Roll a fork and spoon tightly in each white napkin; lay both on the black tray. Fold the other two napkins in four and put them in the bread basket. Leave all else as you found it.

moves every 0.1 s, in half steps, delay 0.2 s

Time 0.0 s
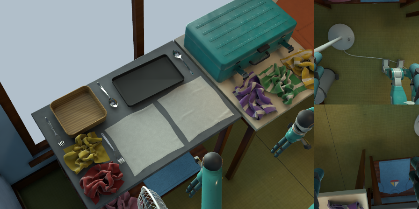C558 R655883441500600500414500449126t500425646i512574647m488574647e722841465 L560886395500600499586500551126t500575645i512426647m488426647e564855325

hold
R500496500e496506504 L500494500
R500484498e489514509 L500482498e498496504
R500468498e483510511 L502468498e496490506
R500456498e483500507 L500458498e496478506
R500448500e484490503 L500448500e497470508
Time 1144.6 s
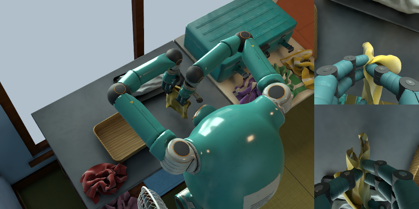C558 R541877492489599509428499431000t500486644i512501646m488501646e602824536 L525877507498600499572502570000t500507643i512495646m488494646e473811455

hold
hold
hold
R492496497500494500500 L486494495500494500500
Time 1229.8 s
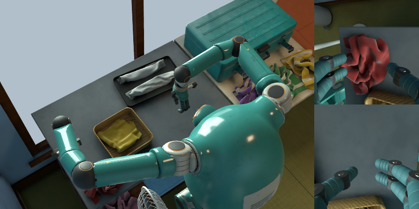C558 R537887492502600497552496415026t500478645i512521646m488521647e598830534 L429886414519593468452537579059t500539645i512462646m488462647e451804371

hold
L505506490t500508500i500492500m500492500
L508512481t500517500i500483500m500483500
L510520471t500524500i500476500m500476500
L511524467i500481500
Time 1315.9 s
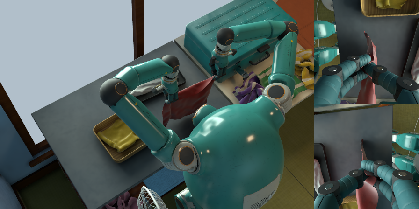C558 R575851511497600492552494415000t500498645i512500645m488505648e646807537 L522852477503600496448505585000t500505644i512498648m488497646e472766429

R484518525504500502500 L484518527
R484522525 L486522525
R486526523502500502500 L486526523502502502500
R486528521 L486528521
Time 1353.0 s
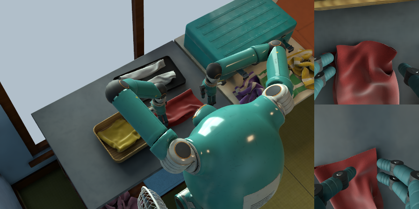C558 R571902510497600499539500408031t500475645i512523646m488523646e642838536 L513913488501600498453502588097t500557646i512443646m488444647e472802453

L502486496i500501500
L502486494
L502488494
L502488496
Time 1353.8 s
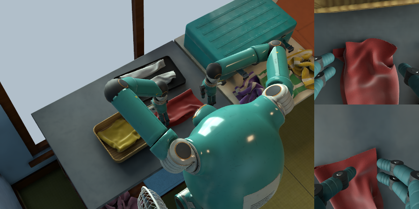C558 R571903510497600499539500408031t500475645i512523646m488523646e642838536 L514907486501600498453503588096t500557646i512444647m488444647e471798451

hold
L500500498t500492500i500508500m500508500
L500500496498500498500t500488500i500512500m500512500
L500500494i500512500m500512500
L501502492t500493500i500512500m500512500
L501502492498500500500t500496500i500512500m500512500
L502502494t500496500i500512500m500512500
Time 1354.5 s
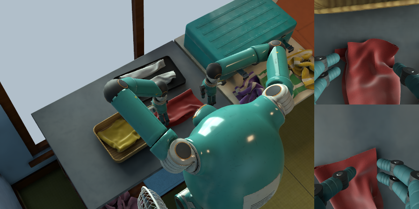C558 R571903510497600499539500408031t500475645i512523646m488523646e642838536 L514907485502600497453504588077t500548646i512453647m488453647e471798451

L502504498t500494500i500512500m500512500
L502504498t500492500i500505500m500505500
L500504496t500489500i500505500m500505500
L502506496t500492500i500501500m500501500
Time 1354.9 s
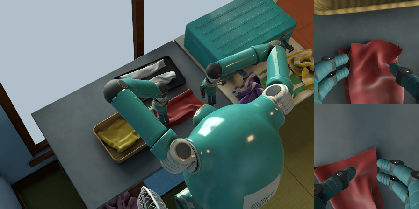C558 R571903510497600499539500408031t500475645i512523646m488523646e642838536 L514908484502600496453505588059t500543646i512467647m488466647e471799451

L502508498t500494499i500507499m500507499
L500508498t500497500i500502500m500502500
L500506498498500500500t500493499i500505499m500505499
Lt500484496i500511497m500511497
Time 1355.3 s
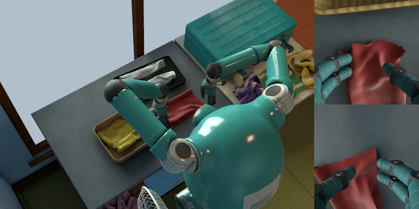C558 R571903510497600499539500408031t500475645i512523646m488523646e642838536 L515909484502600496453505588045t500533646i512471647m488471647e471799451

L500502500t500499500i500499500m500499500
Lt500503501
hold
hold
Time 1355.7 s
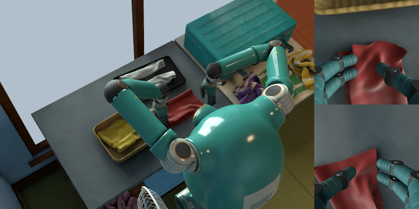C558 R571903510497600499539500408031t500475645i512523646m488523646e642838536 L515910483502600495453505588026t500522643i512479645m488479645e471800451

L500502502
L498506504
L498508506
L498510506502500498500
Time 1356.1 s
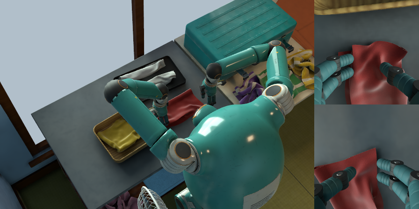C558 R571903510497600499539500408031t500475645i512523646m488523646e642838536 L514910483502600495453505588039t500529646i512473646m488473646e471800452

L497510508
L493510508
L495510508
L495510508
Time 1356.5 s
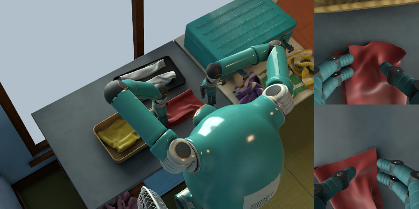C558 R571903510497600499539500408031t500475645i512523646m488523646e642838536 L514912485503600496453505588039t500529646i512472646m488472646e471802452

L495508510
L495506510
L496506506
L496504506
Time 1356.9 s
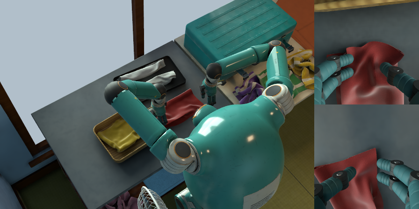C558 R571903510497600499539500408031t500475645i512523646m488523646e642838536 L513914487503600496453505588039t500529646i512472646m488472646e471804452

hold
hold
hold
L500502500
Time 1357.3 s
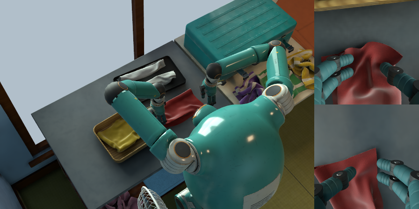C558 R571903510497600499539500408031t500475645i512523646m488523646e642838536 L512915488503600496453505588039t500529646i512472646m488472646e471805453

hold
L500504500
hold
L500502498
hold
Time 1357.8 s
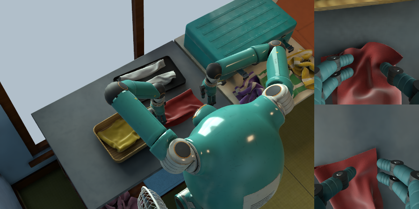C558 R571903510497600499539500408031t500475645i512523646m488523646e642838536 L512916488503600496453505588039t500529646i512472646m488472646e471805453

L500502500
L500504500
hold
hold
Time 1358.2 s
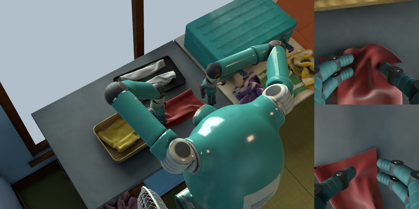C558 R571903510497600499539500408031t500475645i512523646m488523646e642838536 L512916488503600496453505588039t500529646i512472646m488472646e471805453

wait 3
L500504500502500502500t500501500
L500504500504500502500
hold
Lm500499501
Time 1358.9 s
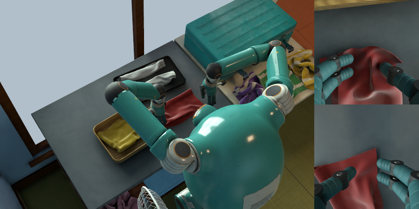C558 R571903510497600499539500408031t500475645i512523646m488523646e642838536 L512916488502600497453503588039t500529645i512472646m488472646e471805453

L500504500
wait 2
Lt500506500i500494500m500493501
Lt500514500i500489500m500485501
L500504498t500515499m500483500
L500504498t500512499m500483500
Lt500503500m500486500
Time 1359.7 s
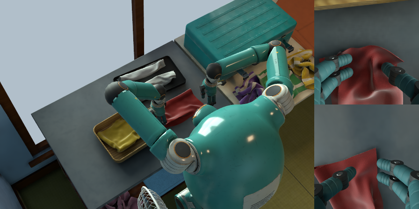C558 R571903510497600499539500408031t500475645i512523646m488523646e642838536 L512916488502600498453503588047t500534645i512468646m488470646e471805453

Lt500498500
Lt500496501
L500504498m500498500
Lm500500501
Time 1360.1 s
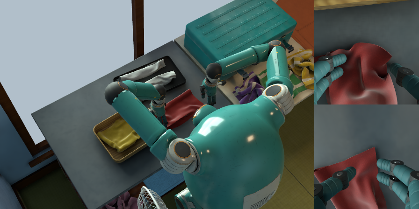C558 R571903510497600499539500408031t500475645i512523646m488523646e642838536 L512916488502600498453503588067t500543645i512462646m488455646e471805453

L502506496m500502501
Lm500502501
L500504496m500503501
Lm500503501
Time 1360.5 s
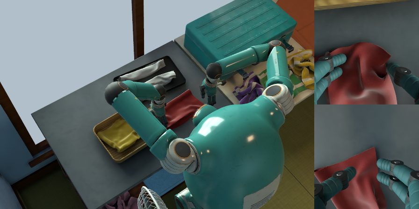C558 R571903510497600499539500408031t500475645i512523646m488523646e642838536 L512916487502600498453503588065t500540646i512462646m488455646e471805453

L500504498502500502500m500503501
Lm500504501
hold
Lm500504500
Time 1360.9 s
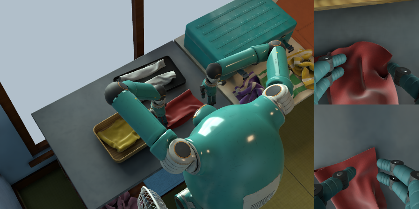C558 R571903510497600499539500408031t500475645i512523646m488523646e642838536 L513916487502600498453503588063t500540646i512462646m488458647e471805453

L500500500500500500500m500504500
L500496500500500502500m500505500
L500494500
L500488498502500502500m500501500
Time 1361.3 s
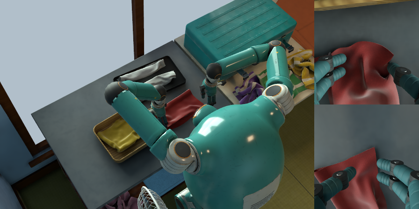C558 R571903510497600499539500408031t500475645i512523646m488523646e642838536 L513916487503600497453504588062t500540646i512462646m488460647e471805453

L500482496502498502500m500499500
L502480494
L505482492
L505482490m500499500
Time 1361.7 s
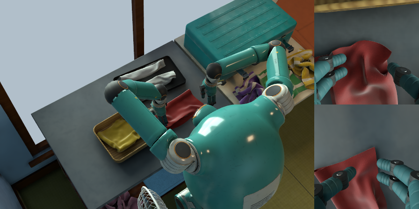C558 R571902510497600499539500408031t500475645i512523646m488523646e642838536 L513913486501600498452502588061t500540646i512462646m488462647e471803452

L507484488
L507486485
L507486485502500500500
L507488487
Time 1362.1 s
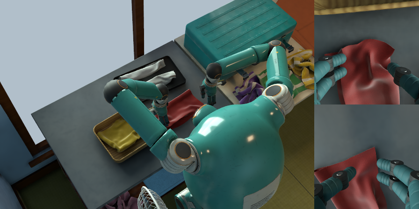C558 R571903510497600499539500408031t500475645i512523646m488523646e642838536 L514909484501600498452502588062t500540646i512462646m488462647e471800451

L507492490
hold
L500500498
hold
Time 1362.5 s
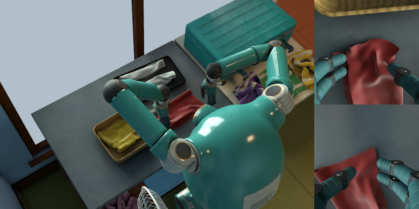C558 R571903510497600499539500408031t500475645i512523646m488523646e642838536 L515907481500600499452501588062t500540646i512462646m488462647e470797450

hold
R500500502 Lt500499500i500501500m500501500
R491500509498498500500t500502500i500498500m500498500 L498498504t500491500i500509500m500509500
R483500519498494498500t500507498i500495499m500495499 L495496508498498500500t500488500i500512500m500512500
R472500526500492498500t500503500i500498500m500498500 L491494511498494500500t500488500i500512500m500512500
R468502530500490498500t500499500i500500501m500501500 L489496515500492500500t500495500i500503500m500504500
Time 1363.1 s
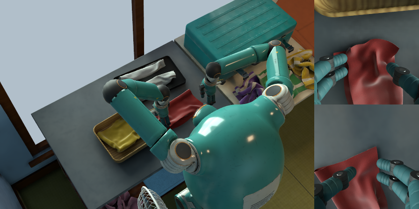C558 R570903511497600498540499408029t500476645i512523646m488522646e642838536 L515907482500600499452501588054t500536646i512465646m488465647e470797450

R465502531498488500500t500497501i500502501m500502501 L489496515500492500500t500492498i500505499m500506498
R467502532498488500500i500501500 L489498513498494500500t500496500i500503500m500504500
R467502532500490498500 L489498513498494500500t500495500i500504500m500505500
R468502530500490498500 L489500513500492500500i500504501
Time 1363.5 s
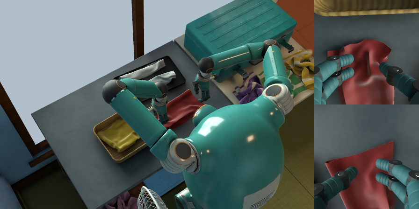C558 R563903518499600497548498412027t500477645i512522647m488522647e636838537 L513906485501600498448502585035t500526645i512473646m488474646e470797449

R468506528500488498500 L487502515500492498500t500490497i500507498m500507498
R470512528500488498500 L489506513500490498500t500499500i500502500m500501500
R470522526502488498500 L489514513500490500500t500501500
R472528524502488500500 L491518513500490500500
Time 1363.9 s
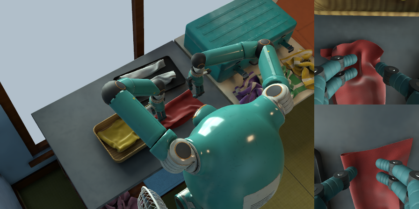C558 R556904524501600496555497416028t500477645i512522646m488522647e629838537 L510906487502600497443503582023t500520644i512479646m488480646e469798449

R479526518502490500500 L493518510500492500500
R485518513500494500500 L495512508e506504506
R491510507 L496506504500498500500
hold
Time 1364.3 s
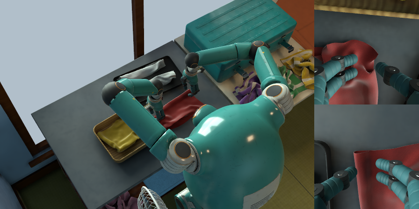C558 R551909529502600497561497421028t500477645i512522646m488522647e623840537 L509910490502600497438503578027t500522645i512479646m488479646e469801450

R500502500502500500500
hold
hold
R500506500 L502508500500512500500
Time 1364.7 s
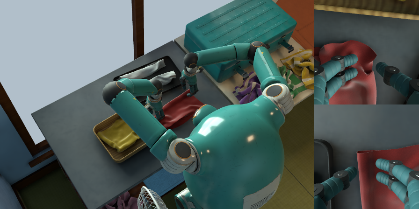C558 R550910529502600497562497421028t500477645i512522646m488522647e622841536 L508910490502600497437503578027t500523645i512479646m488479647e469801450

R500514500 L502516500500524500500
R500520500 L500520500500526500500
R500518500 L498518502500520500500
R500516500 L500518502500514502500
